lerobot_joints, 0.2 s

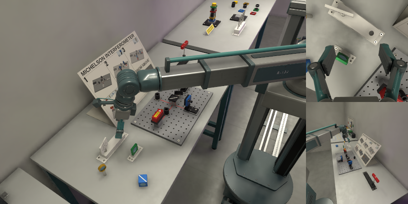R joints 47 94 130 130 -4 -78 8, 576 -578 127, 14 -25 -96, -81 -58 3, 75. Torso joints 685. Base. Camera 988 -131 800, -61 -41 -68, -51 86 -6
{"j1.pos": 46.6, "j2.pos": 94.0, "j3.pos": 130.2, "j4.pos": 130.2, "j5.pos": -4.0, "j6.pos": -78.0, "j7.pos": 8.0, "grip.pos": 79, "t1.pos": 685.0, "forward.pos": 0.0, "left.pos": 0.0, "turn_left.pos": 0.0}

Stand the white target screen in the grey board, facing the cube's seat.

{"j1.pos": 43.5, "j2.pos": 93.0, "j3.pos": 155.1, "j4.pos": 155.1, "j5.pos": -9.8, "j6.pos": -76.1, "j7.pos": 29.7, "grip.pos": 79, "t1.pos": 685.0, "forward.pos": 0.0, "left.pos": 0.0, "turn_left.pos": 0.0}
